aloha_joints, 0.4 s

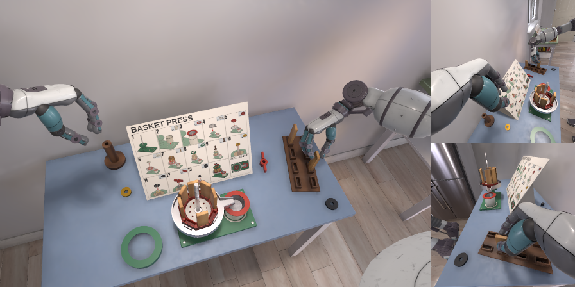R joints 77 73 -65 92 129 -75 -45, 559 -393 112, -50 27 -82, 47 88 0, 18, tips 21 39 153, 30 77 154, 5 77 155. L joints 127 58 -84 81 131 -80 -28, 737 294 463, -26 -24 -94, -50 86 -8, 16, tips 22 -40 153, 30 -76 155, 6 -76 154. Torso joints 442. Base. Camera 248 231 1018, 48 -28 -83, -48 -88 3
[2.210, 1.010, -1.458, 1.421, 2.288, -1.388, -0.482, 0.14, 0.022, -0.040, 0.153, 0.030, -0.076, 0.155, 0.006, -0.076, 0.154, 1.341, 1.278, -1.126, 1.610, 2.252, -1.307, -0.786, 0.15, 0.021, 0.039, 0.153, 0.030, 0.077, 0.154, 0.005, 0.077, 0.155, 0.442, 0.000, 0.000, 0.000]

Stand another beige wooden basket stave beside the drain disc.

[2.210, 1.010, -1.458, 1.421, 2.288, -1.388, -0.482, 0.14, 0.022, -0.040, 0.153, 0.030, -0.077, 0.155, 0.006, -0.077, 0.154, 1.340, 1.279, -1.127, 1.611, 2.252, -1.307, -0.786, 0.06, 0.022, 0.045, 0.153, 0.030, 0.073, 0.154, 0.005, 0.071, 0.155, 0.442, 0.000, 0.000, 0.000]
